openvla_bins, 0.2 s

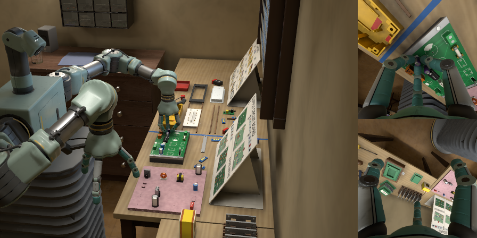R -191 159 1153, 0 89 46, 14 -45 88, 142, tips 0 -82 147, 71 41 147, -71 41 147. L -46 48 1987, 1 89 46, 93 16 -32, 13, tips 0 16 146, 13 -7 147, -12 -6 147. Base. Camera 984, 0 -89 -46

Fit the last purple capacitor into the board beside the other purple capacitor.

128 128 128 128 128 128 255 128 128 128 128 128 128 128 128 128 128 128 128 128 128 128 29 128 128 128 128 128 128 127 127 128 128 128 128
